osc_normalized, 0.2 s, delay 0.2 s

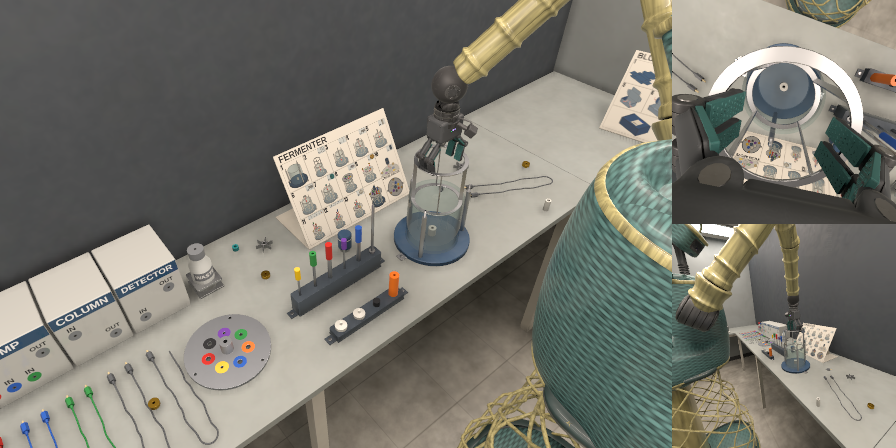R 622 -156 286, -2 0 -100, 7 100 0, 100. Base. Camera -48 782 1112, 56 -47 -68, -66 -75 -3

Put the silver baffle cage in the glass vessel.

[0.000, 0.000, -0.097, 0.000, 0.000, 0.000, -0.81, 0.000, 0.000, 0.000]
